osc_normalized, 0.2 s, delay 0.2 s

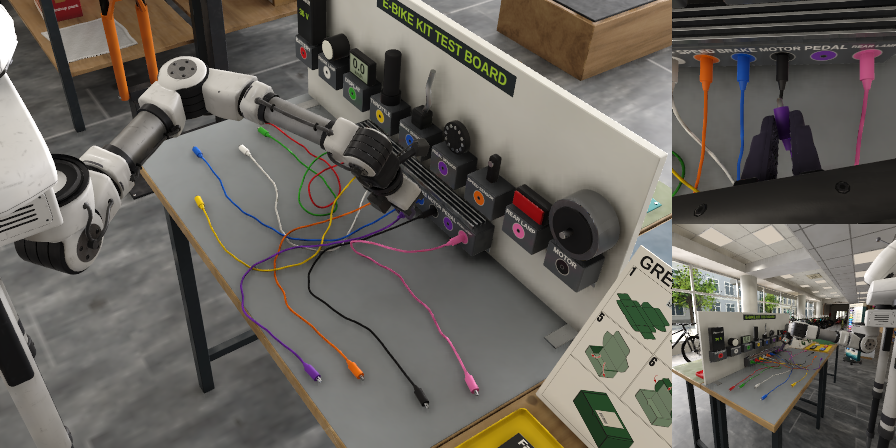R 839 -100 95, 48 11 -87, 22 -98 0, 13. Base. Camera 141 -952 1036, 40 63 -67, 84 -54 0

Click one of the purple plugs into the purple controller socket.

[0.055, -0.033, -0.078, -0.003, -0.008, -0.100, 1.00, 0.000, 0.000, 0.000]
